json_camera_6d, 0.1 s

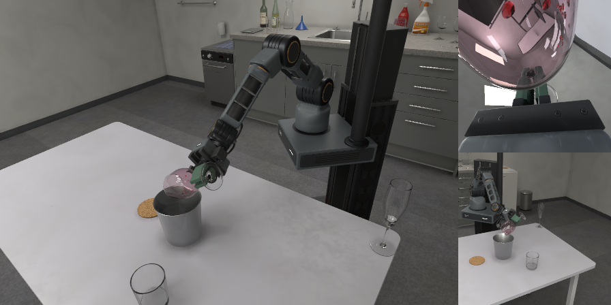R -73 69 741, -28 65 -71, 62 69 38, 7. Camera 1433, -6 -85 -52
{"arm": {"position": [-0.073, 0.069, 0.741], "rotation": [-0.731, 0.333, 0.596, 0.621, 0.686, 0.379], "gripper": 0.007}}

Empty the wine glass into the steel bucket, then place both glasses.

{"arm": {"position": [-0.066, 0.076, 0.743], "rotation": [-0.776, 0.277, 0.567, 0.564, 0.707, 0.426], "gripper": 0.000}}
